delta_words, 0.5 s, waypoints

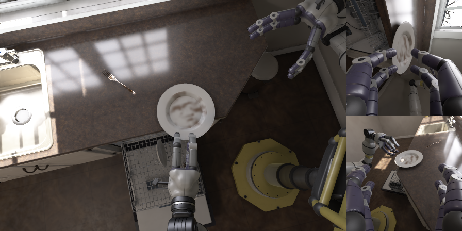R 393 759 429, -75 40 -53, -50 18 84, 202, tips 29 -117 235, 29 116 235, -29 116 235, -29 -116 235. L 45 894 84, 4 44 89, 3 -90 44, 41, tips 29 32 235, 29 -35 234, -29 -35 235, -29 33 235. Camera 1892, 0 98 22, 100 0 0

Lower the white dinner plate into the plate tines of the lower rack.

R right 0 tipaway 0 L right 6 down 61 near 9 tipaway 14 ccw 2 tipright 1 close 22t500491499i500513499m500514499r500487498
